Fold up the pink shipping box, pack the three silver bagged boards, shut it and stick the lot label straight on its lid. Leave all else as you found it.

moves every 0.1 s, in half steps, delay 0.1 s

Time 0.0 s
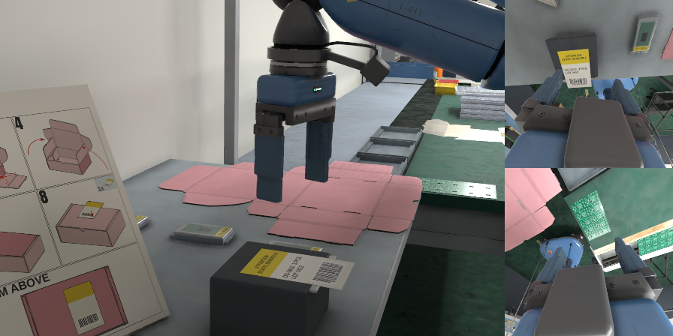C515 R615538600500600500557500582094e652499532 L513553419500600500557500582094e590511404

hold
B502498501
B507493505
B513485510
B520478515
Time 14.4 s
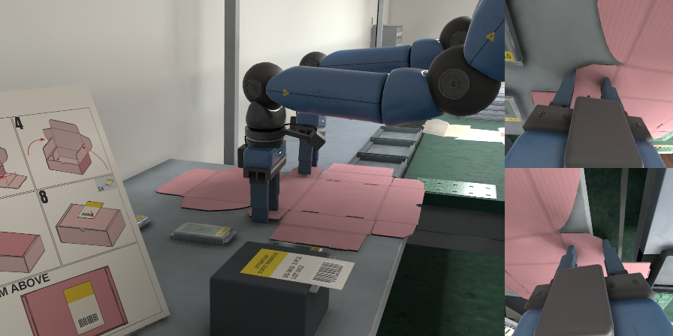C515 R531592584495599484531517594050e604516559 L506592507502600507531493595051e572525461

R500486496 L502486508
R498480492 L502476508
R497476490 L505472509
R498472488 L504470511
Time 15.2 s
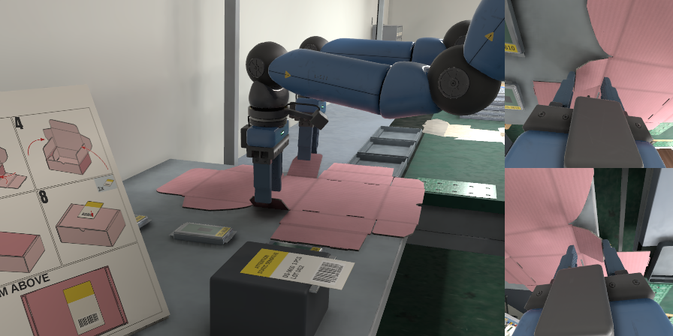C515 R530582580495599484531517594050e606518557 L508582511502600508531492595050e573525462

R502486508 L497486490511500496500
R506498522496500500500 L492502474518500495500
R511512531490500503500 L491518468521500493500
R510526526483500507500 L492530474525500491500
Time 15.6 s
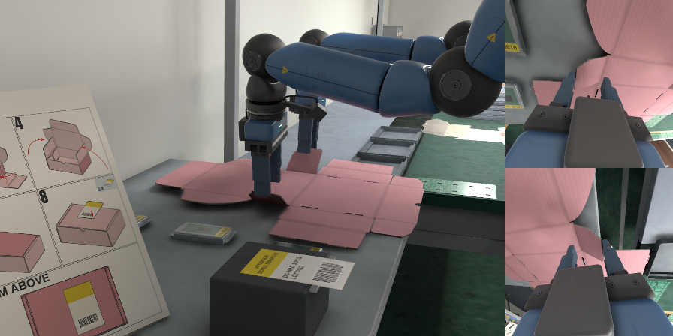C515 R531581583494598481531520593050e606517560 L506581508505598518530481593050e573527457

R505534518477500508500 L494534485526500492500
R501532506479500507500 L499530498519500494500
R499524494484500504500 L503522510513500495500
R496508484492500502500 L507508517
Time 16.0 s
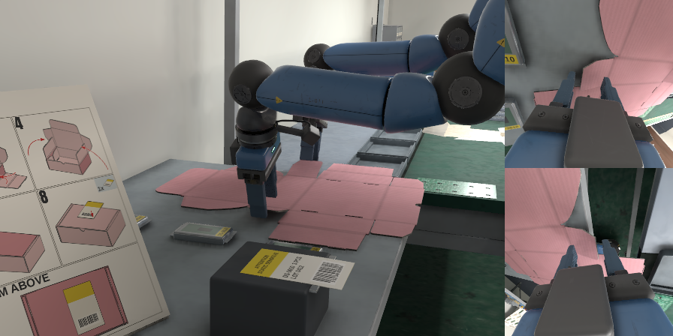C515 R532588586489594467529535589050e605514566 L506588506511593534529465589050e572527454

R493494479 L508494518
R493484476 L509482520
R494476478 L507474521
R494470473 L508468526
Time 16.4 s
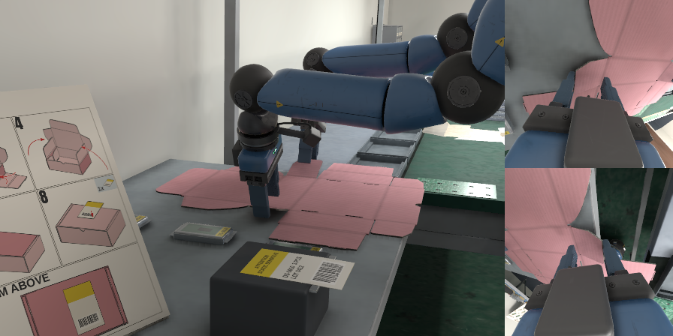C515 R530586582489593465529537588050e605516563 L507586510511593535529463588051e573527455

R490466471 L510466529
R489468465 L511468535
R487472461 L513472539
R485478458 L515480542
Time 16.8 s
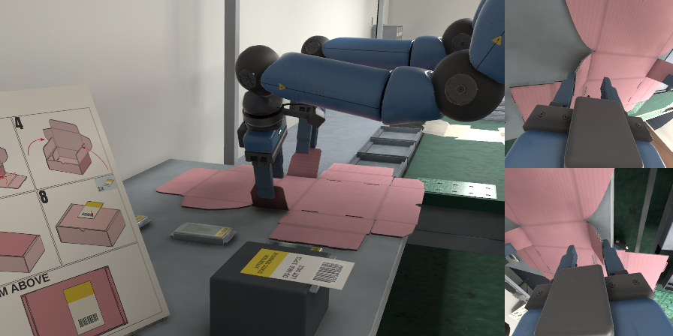C515 R528579575489593465529537588050e606518559 L509579517511593535529463588050e573526458

R487486457 L516488544
R486498455 L516498544
R487508457 L514508541
R487516461502500499500 L512518537498500501500
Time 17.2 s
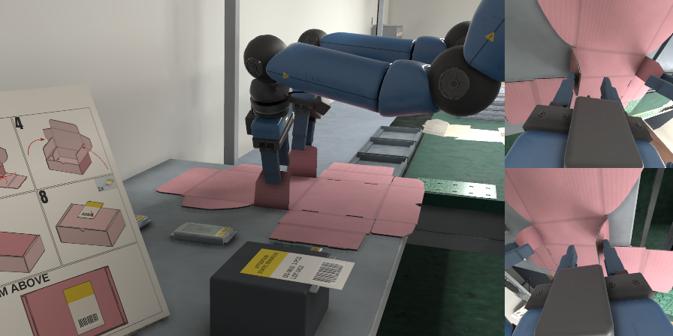C515 R525577565489593465529537588050e605519555 L513577526511593535529463588050e573525462

R489524465503500498500 L511524535
R491530473504500500500 L510530526498500501500
R493530479 L507530521497500502500
R497526486 L505526513
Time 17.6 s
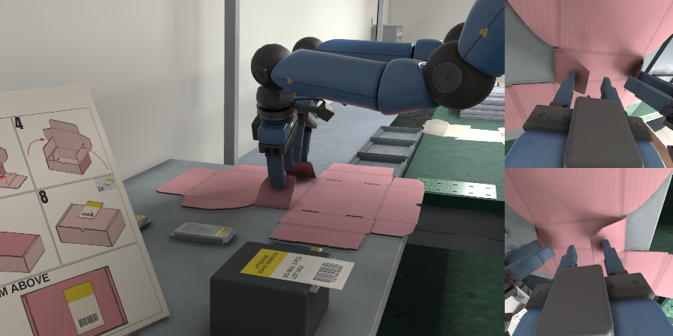C515 R523583558489594468529534589050e604519552 L515583533511594533529465589050e572523466

R498520492500500500500 L502520508
R500512496 L501512502
hold
hold
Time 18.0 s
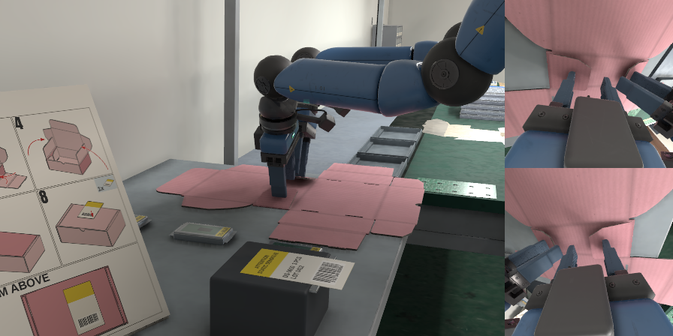C515 R522586556489594468529534589050e604518551 L515586535510594532529466589050e572523467

hold
L500500500
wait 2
R501486513503500498495 L495484491497500502495
R504472528508500498500 L490470483492500502500
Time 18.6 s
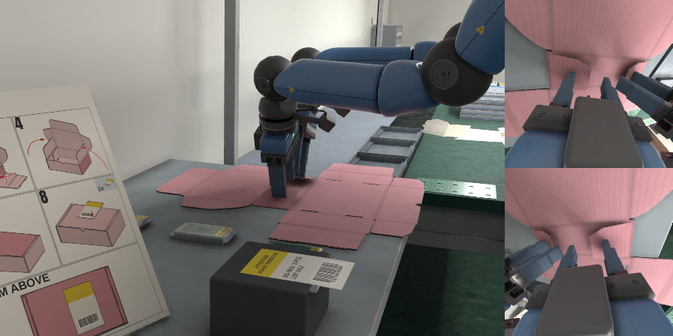C515 R522585557490594469529533590050e603518551 L515585534510594531529467590050e572523467

R507468537514500497493 L486470471486500503493
R514476541519500494500 L486478462481500506500
R513484543523500492493 L486484459477500508493
R516492537524500493500 L486492459476500507500
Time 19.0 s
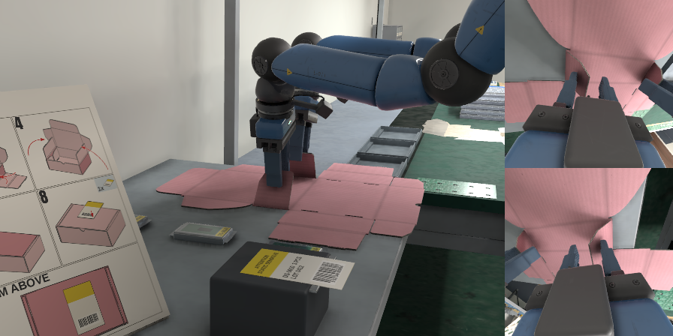C515 R525580566494598482531519593037e604518552 L512580526505598518530481593037e572523467

R529496516521502509493 L486502471479502500493
R548500491516504523500 L487510485484502495500
R555502480512504530493 L486510492484500493493
R552502475512504530500 L488510491486500492500
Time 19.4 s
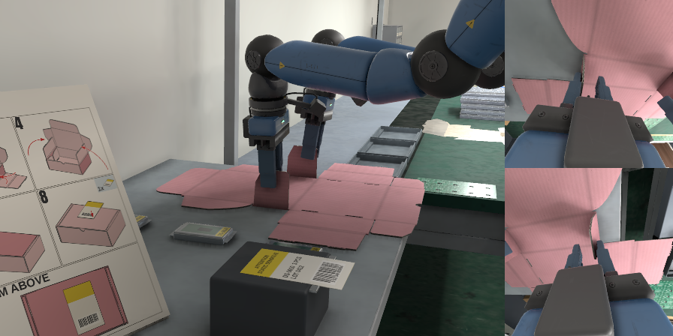C515 R533579567481598495531511594023e621529545 L508582522508600504531493595023e567519471

R539510464511504531493 L487510489486500492493
R524520450511502533500 L487510489487500493500
R513526438511502533494 L490506494494502497494
R508528436508504530500
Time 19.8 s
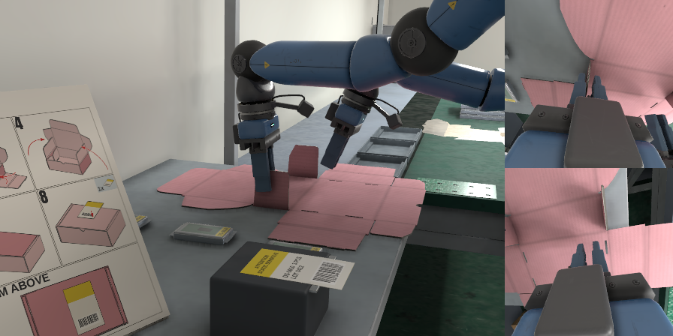C515 R540583556458590505531510595010e643536537 L506584520513599496531500595010e561512475

R508526454507502524497 L502498499500500500497
R509528474505502518500 L503498501
R506528490503502514497 L501500502500500500497
R505528497503500510500
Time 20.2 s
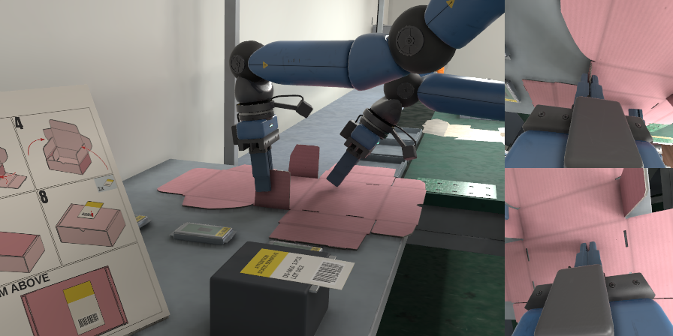C515 R541589549445583509531510595000e653538534 L506584520513599496531500595006e561512475

R504518500
R504516500
hold
R504516500498500497500
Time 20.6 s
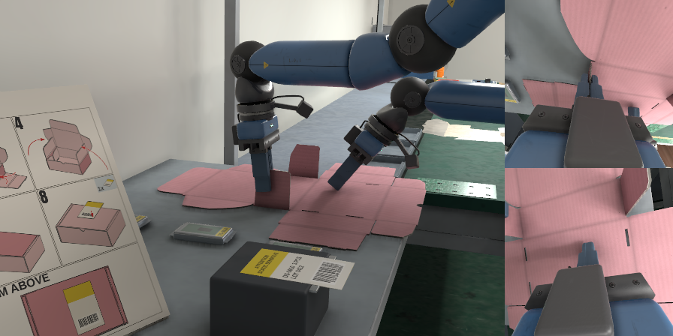C515 R541590549442581510531510595000e655538534 L506584520513599496531500595006e561512475

hold
L500498500498500501500
L502494499503500510500
L508490498507500521500
L511488496510500529500
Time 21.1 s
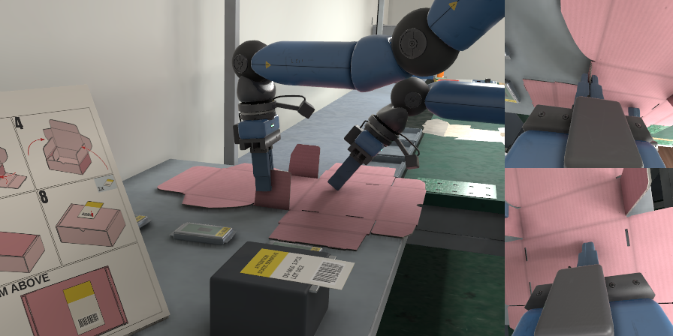C515 R541590549442580510531510595000e655538534 L506583520507600498531500595006e567518471

L514488497511500533500
L514490497510500534500
L514492497510500534500
L516494496511500533500
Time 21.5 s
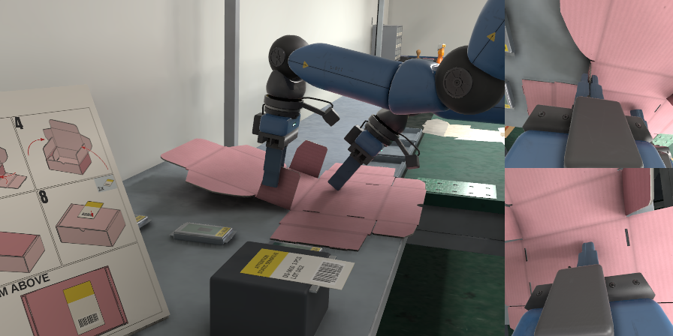C515 R541590549442581510530510595000e655538534 L509580519482598505531501595006e582529462

L519496496511500533500
L522498494509500525500
L524502493506500515500
L530506492
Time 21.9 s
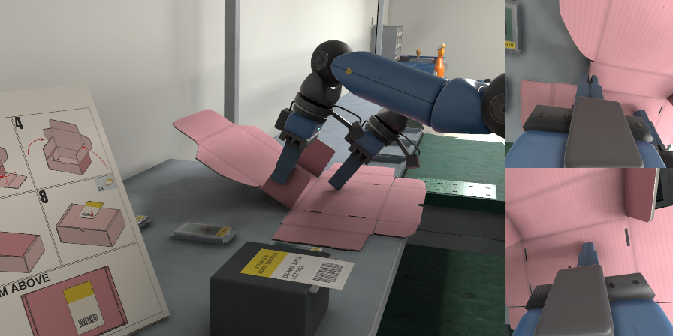C515 R542590549442581510530510595000e655538534 L513578517461591513531500595006e594534454

L538512490
L541518491
L545526491
L547536490
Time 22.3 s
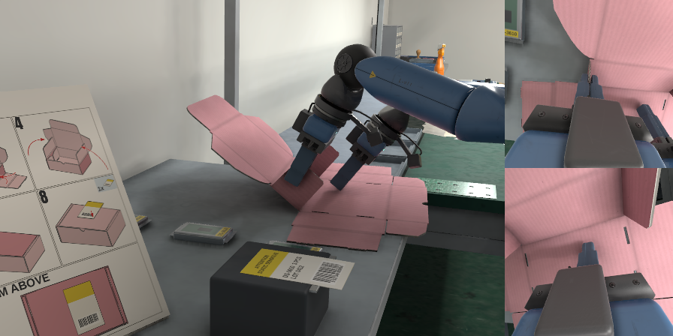C515 R543590549443581510531510595000e655537534 L520578515457589513530500596006e600536449

L548548491
L545558491496504489500
L542568490494504485504
L535576492
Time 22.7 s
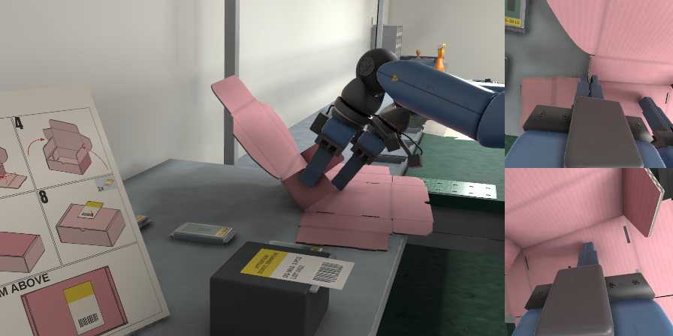C515 R543590549442581511531509595000e655537534 L526578513452587514529500596007e605537444

L514570497495506487504
L495554503
L490542503495504496504
L492534502
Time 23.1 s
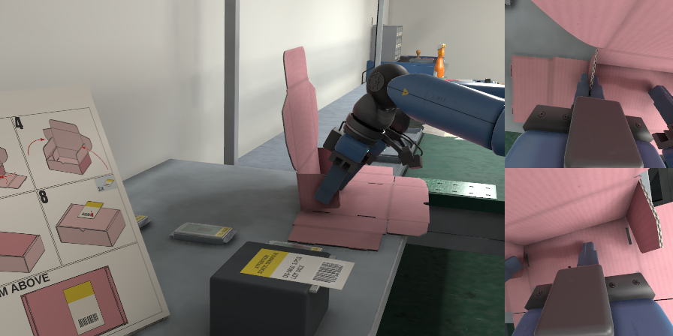C515 R542590549442581510531510595000e655538534 L531587512458590514531499595007e606537443

L493530499
hold
hold
hold
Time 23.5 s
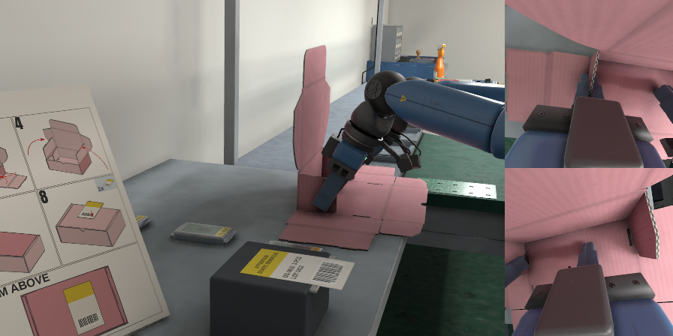C515 R542590549442580510531510595000e655538534 L531588512458590514532500595007e606537443

hold
L491518500498498497504
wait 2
R512492498
R527468494
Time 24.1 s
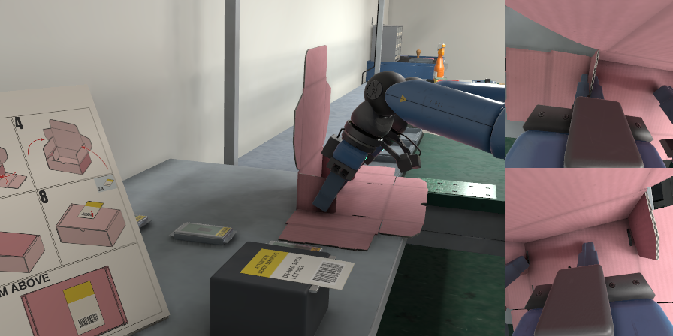C515 R543589549442581510531510595000e656538534 L531589512458590514531500595007e606537443

R528448493
R535448489 L499516498499500494500
R562468488497500499500 L499516498508500493500
R588490489494500501500 L498516497516500491500
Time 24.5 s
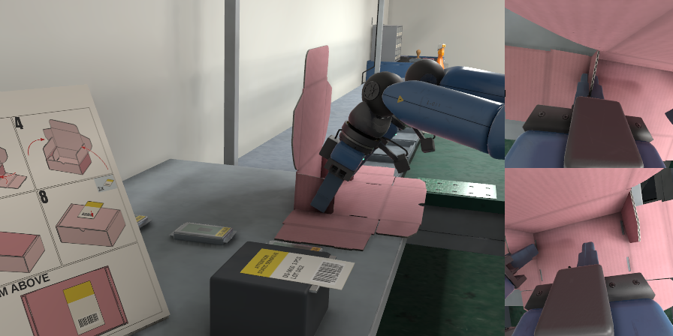C515 R551579547443581509531511595000e666537533 L530589512459590515531499595007e606537442

R602498489492498502500 L498516497519500489500
R603498488492498502500 L498516497517500490500
R602500489492500502500 L498516497514500492500
R599500488492500502500 L499514498512500493500
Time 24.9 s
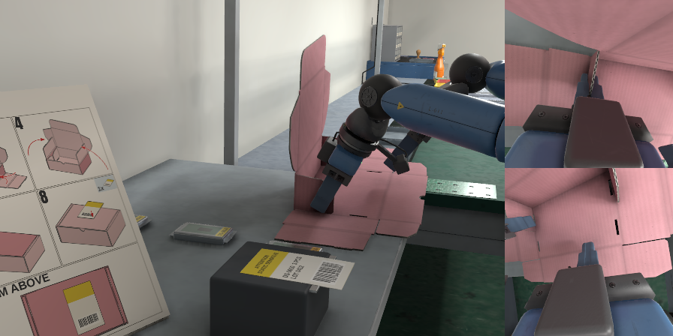C515 R574578544441581504530517594000e690531529 L530589512463589527531484594007e608538439

R594504488492498502500
R585516489494498501500
R550546495497500502500
R513570502
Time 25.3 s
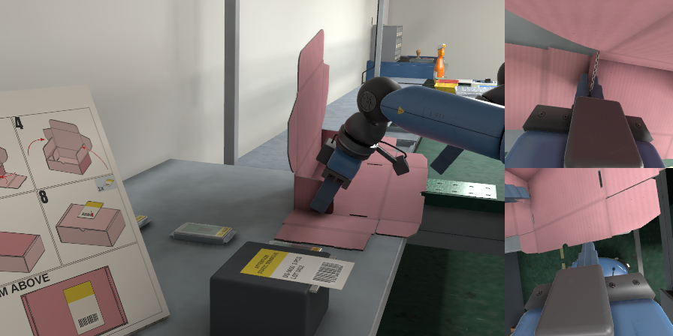C515 R594580541440580500529522593000e706522521 L530589512464588531531480593007e609538439

R480552509
R461520513
R463504512 L500516500493500499500
R472498507499500498500 L500516500485500502500
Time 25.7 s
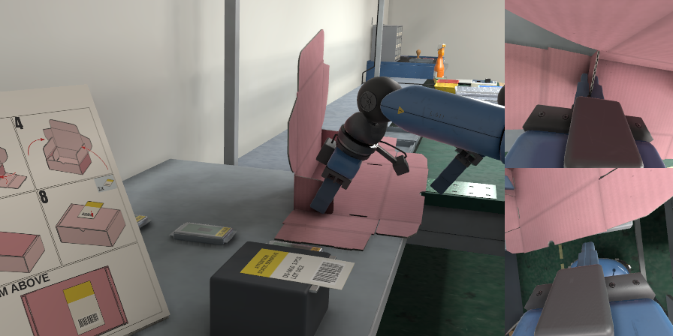C515 R590589543439579500529522593000e699526522 L530589512464588530531481593007e609538439

R476492495496500500500 L500516500482500501500
R476484486492500502500 L501516502482500501500
R475480480490500503500 L503516501482500501500
R470478476490500506500 L505516502483502503500
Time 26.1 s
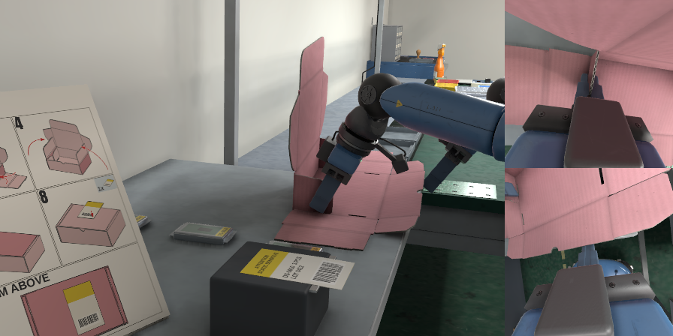C515 R586587542440580497529526592000e697528523 L529589512460590519530493595007e606537442

R455474461483498507500 L505516502487502501500
R443470447478498506500
R435472438474496499500
R434478436471492493500
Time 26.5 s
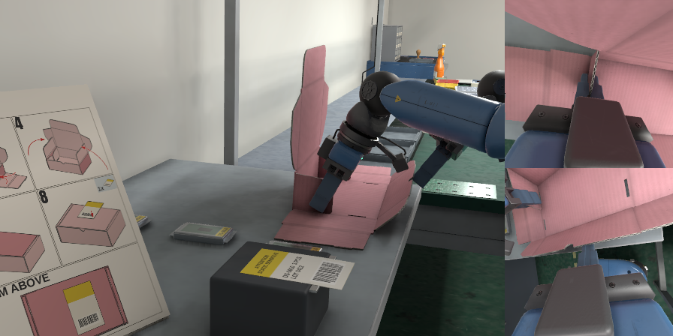C515 R577582533438577486528539588000e690531529 L530589512459590513531500595007e605537443

R441486457476490490500
R450492480483490487500
R457496497489490485500
R463500507492490486500 L503516498499502498500
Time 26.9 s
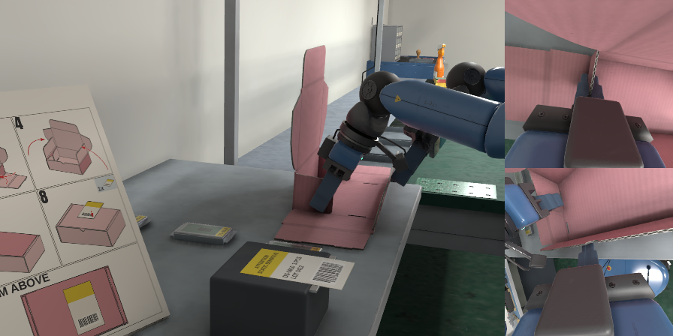C515 R566580525446579470526549583000e674536531 L530589512459590513530500595007e605537444

R467506511495490487500
R471510510497492486500
R473514509498492488500
R477516508497494490500
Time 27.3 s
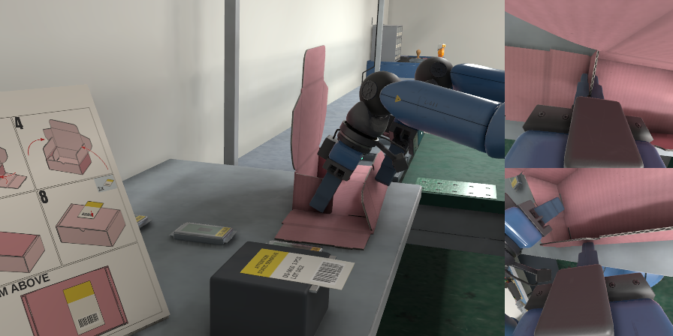C515 R560582527458583463526550583000e661537533 L530589512459590513530500595007e605537444

R485510506
hold
hold
hold
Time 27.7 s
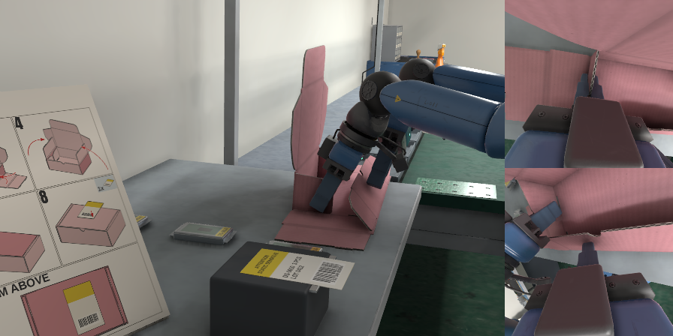C515 R558583527461584461526550583000e658538534 L530589512459590513530500595007e605537444

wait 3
R503492498503502505500
R513484495505506513500
R523484492506510519500
R532488496505510518500
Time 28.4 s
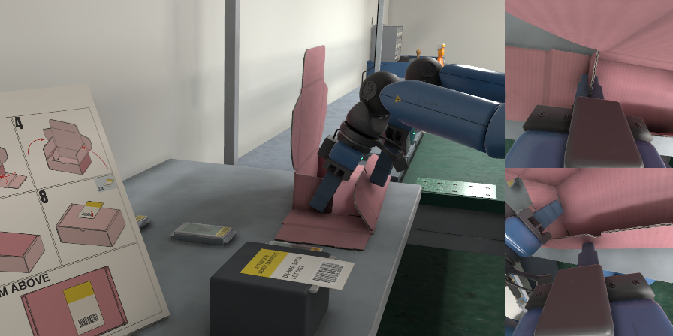C515 R560581527455582465525549583000e667537532 L530589512459590513530500595007e605537444

R548494524502504508500
R562498557500496496500
R562506577497492486500
R553514585495490480500
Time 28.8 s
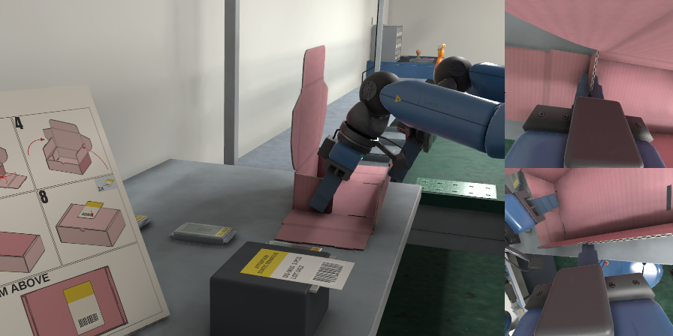C515 R572580534452581466524549584000e674536527 L530589512459590513530500595007e605537444

R540522592493486476500
R532528597491484473500
R519522599491484473500
R507514597492486474500
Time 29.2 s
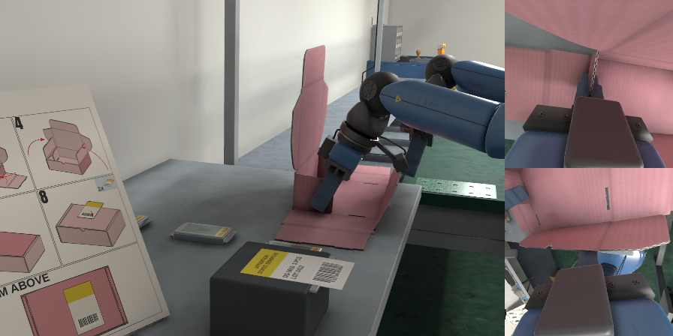C515 R580585554471586457524550583000e658538533 L530589512459590513530500595007e605537443

R487502588495488480500
R468494569497492486500
R449490536500496491500
R438488505
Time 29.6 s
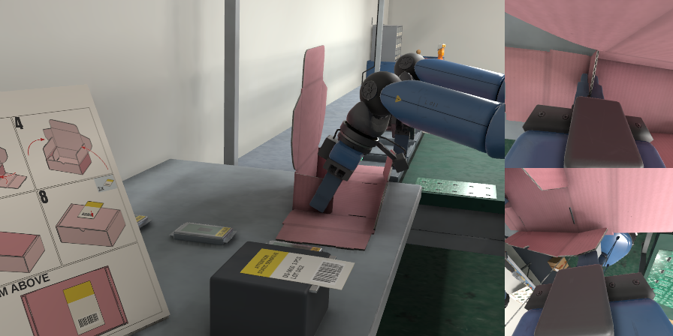C515 R576585571485586452524550583000e642535547 L530589512459590513530500595007e605537443

R437488478
R444488462
R463492454
R480494452
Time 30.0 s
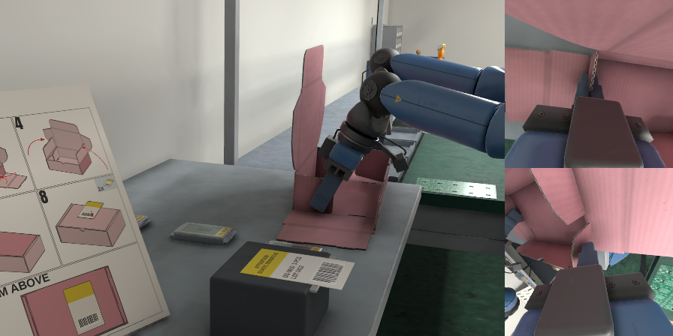C515 R564582566486587453525549583000e637534548 L530589512459590513530500595007e605537444

R491498452
R500500456498500501500
R508502461
R512504468
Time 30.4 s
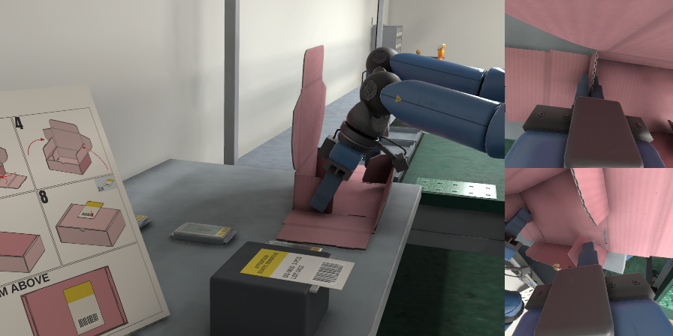C515 R562582556486587452524550583000e640536543 L530589512459590513530500595007e605537444

R512506477
R509506483
R504504491
hold
